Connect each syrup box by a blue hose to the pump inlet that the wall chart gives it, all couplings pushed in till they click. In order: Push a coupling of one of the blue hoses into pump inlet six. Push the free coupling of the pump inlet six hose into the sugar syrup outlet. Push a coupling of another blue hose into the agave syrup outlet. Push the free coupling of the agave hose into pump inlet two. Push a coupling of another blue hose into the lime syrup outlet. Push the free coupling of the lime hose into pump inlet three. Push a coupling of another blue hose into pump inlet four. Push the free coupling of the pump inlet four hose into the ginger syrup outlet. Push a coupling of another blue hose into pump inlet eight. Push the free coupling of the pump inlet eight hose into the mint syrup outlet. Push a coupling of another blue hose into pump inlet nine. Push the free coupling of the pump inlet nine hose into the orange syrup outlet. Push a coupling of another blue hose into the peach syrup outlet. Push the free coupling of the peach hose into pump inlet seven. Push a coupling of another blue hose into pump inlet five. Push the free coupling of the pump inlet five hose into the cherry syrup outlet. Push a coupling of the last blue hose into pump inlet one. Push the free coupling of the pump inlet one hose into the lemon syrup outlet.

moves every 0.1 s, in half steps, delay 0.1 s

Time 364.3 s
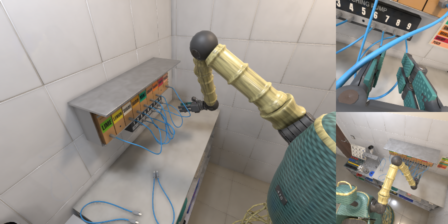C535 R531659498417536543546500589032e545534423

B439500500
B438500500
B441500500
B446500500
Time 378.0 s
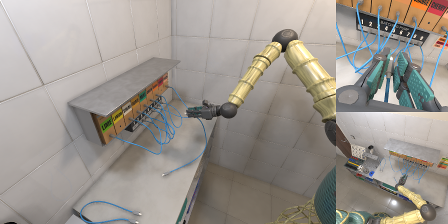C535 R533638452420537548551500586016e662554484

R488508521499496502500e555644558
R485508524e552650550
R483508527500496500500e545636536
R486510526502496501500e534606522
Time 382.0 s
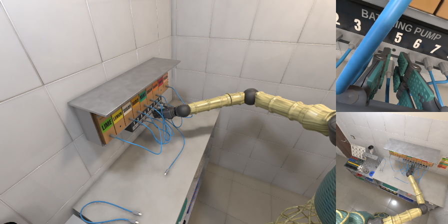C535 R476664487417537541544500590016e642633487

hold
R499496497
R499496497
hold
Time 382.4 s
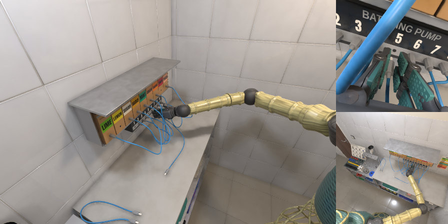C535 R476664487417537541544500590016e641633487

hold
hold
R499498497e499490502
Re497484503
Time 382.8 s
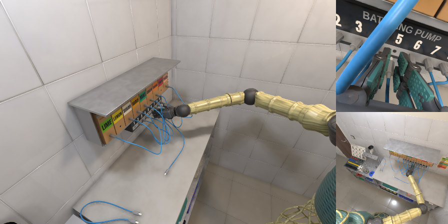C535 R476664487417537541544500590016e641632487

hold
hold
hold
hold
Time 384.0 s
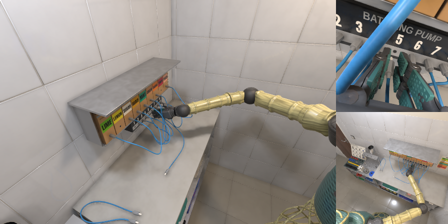C535 R476663487417537541544500590016e641635487

Re503534493
Re504536491
Re501538489
Re501542487
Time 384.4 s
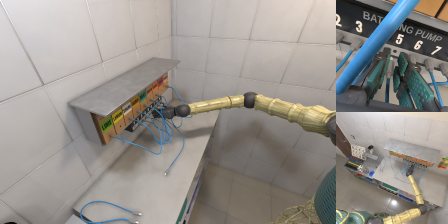C535 R476663487417537541544500590016e642642485

Re501542487
Re502542486
R501498498e500540485
Re501528489
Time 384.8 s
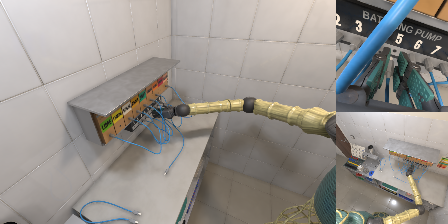C535 R476664487417537541544500590016e642651482

R501500498
hold
hold
hold
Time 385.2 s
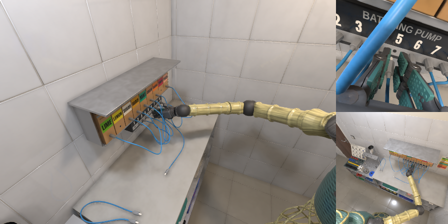C535 R476664487417537541544500590016e642653482

R501496498
Re499502502
Re498506504
Re497512503
Re497516503
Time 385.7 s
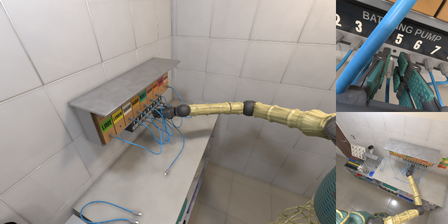C535 R476663487417537541544500590016e642654482

Re497518503
Re497520503
R499496497e495522502
Re494522504
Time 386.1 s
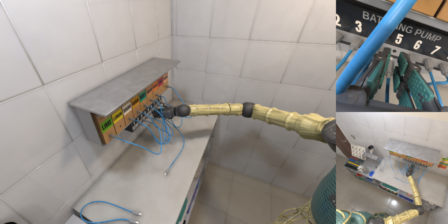C535 R476663487417537541544500590016e641658483

Re494524504
Re494526504
Re494528504
Re495530502
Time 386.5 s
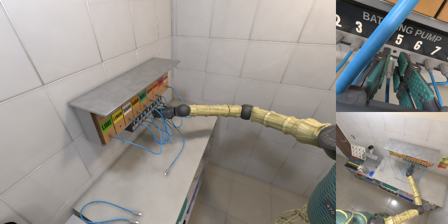C535 R476663487417537541544500590016e640664484

Re493528501
Re493526501
Re493526501
Re493522501
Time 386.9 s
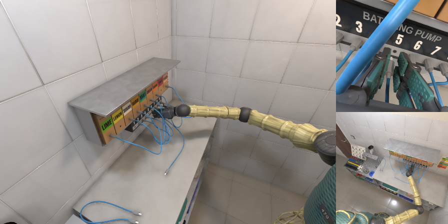C535 R476663487417537541544500590016e639670484

R501498498e495518502
R501500498e496514500
Re496508500
hold
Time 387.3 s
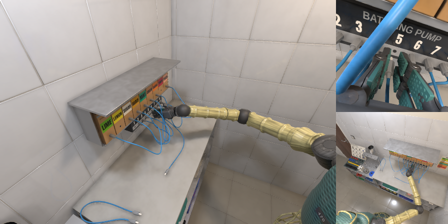C535 R476663487417537541544500590016e638673484

hold
hold
hold
R490502508502506505500e493502497
R479504517504510511500e486496496
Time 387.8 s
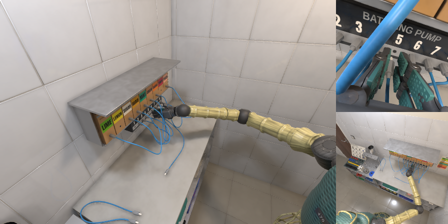C535 R476663487417537542545500589016e637673484

R477504516505508509500e486490498
R482500511e487488499
R486498507e487486499
R487498505e489486499
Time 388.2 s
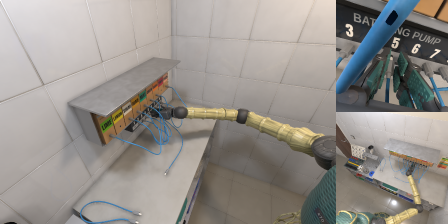C535 R471664490417531546549500587016e635671484

R489500504e492494498
Re496500498
R497500503
hold
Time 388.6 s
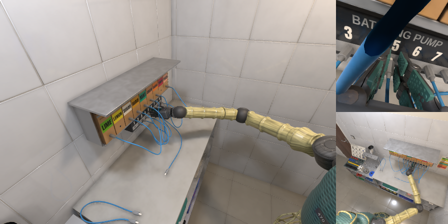C535 R470664491417531546548500588016e634670484

hold
R485500509e487488499
R474500514e479478497
R470500517e478478496
R470502517502502501500e478484494
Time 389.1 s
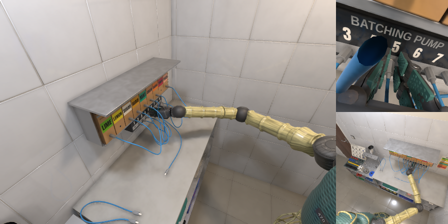C535 R469664491417533546548500588016e632666484

R469504519e479490493
R469504519e479492493
hold
R478506514
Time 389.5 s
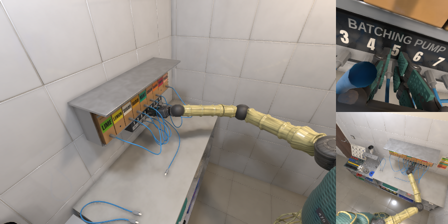C535 R467663492418534546548499587016e631663484

R487506509
R496506505e505496503
R502506501e508486506
R503506497e506486505
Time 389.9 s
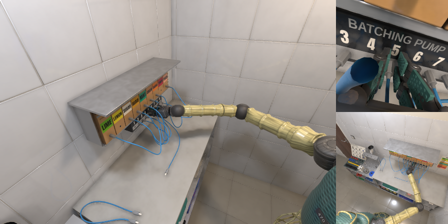C535 R467663492417532546548500588016e633661485

R503504497
hold
R505504498
hold
R501498498500500500500
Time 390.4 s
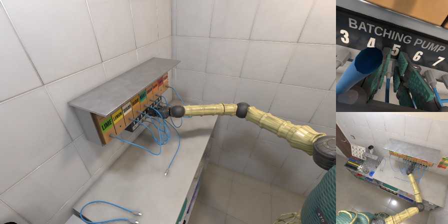C535 R468663492417531546548500588016e633660485

hold
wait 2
R501498498500500500500
hold
hold
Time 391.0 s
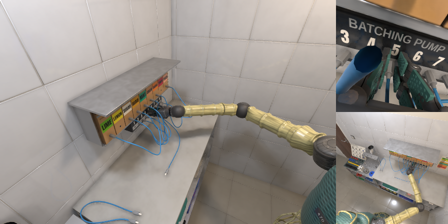C535 R468663492416531545548500588016e633660485

hold
R501498498500500500526
hold
hold
hold
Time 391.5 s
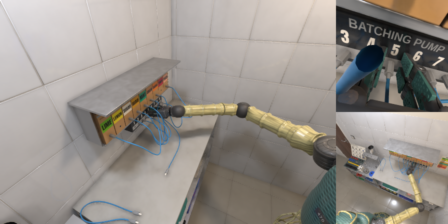C535 R468663492416531545547500588042e633660486

hold
R509498495501502498500
R522496490499504497500
R537488482
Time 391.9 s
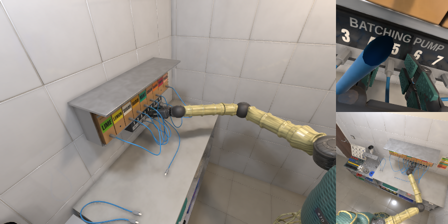C535 R470663491417532546549500587042e635659486

R550482472
R569480466e556490521
R586484456e566484524
R603486448e581478526
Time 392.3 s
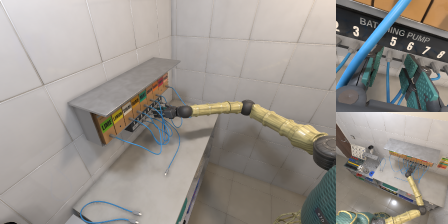C535 R484660484417532546549500587042e646656491

R617486442e589470526
R623496438e595468524
R623510438
R623524438
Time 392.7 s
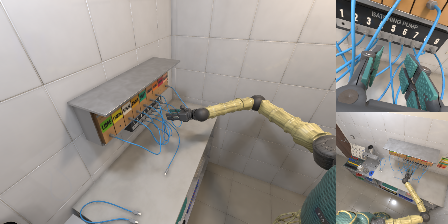C535 R510659471417532546549500587042e666649496

R623532438
R604532442498490499500
R574532450496476500500
R542528462493470501500
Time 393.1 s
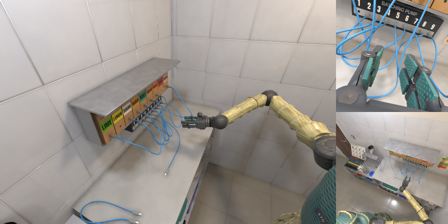C535 R532666459414532539542501591042e685640497

R521524472491470500500
R511520476491472500500
R507514481490478502500e531490499
R504512486492482503500
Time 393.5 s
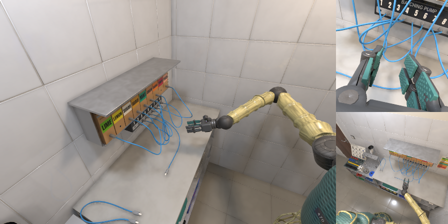C535 R535670454408532520524508597042e694636497

R501510487492482503500
R501512487493484501500
R502512486492482503500
R500512485489478504500
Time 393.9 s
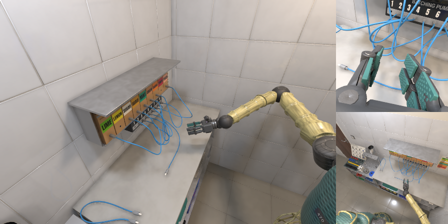C535 R536673451405531506511514598042e698635496

R500512487489478506500
R498516486489478506500
R497516483488476508500
R497518483487474509500
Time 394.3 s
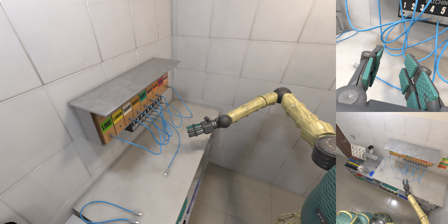C535 R535676449404528490496521598042e701638496

R495518482485472509500
R492520479485470509500
R490520482487472509500
R491518485490476508500
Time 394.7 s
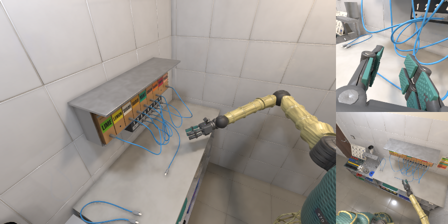C535 R534679446406522473480529594042e701644496

R491516485491478509500
R491516485492480507500
R490516484492480507500
R485518484494478508500
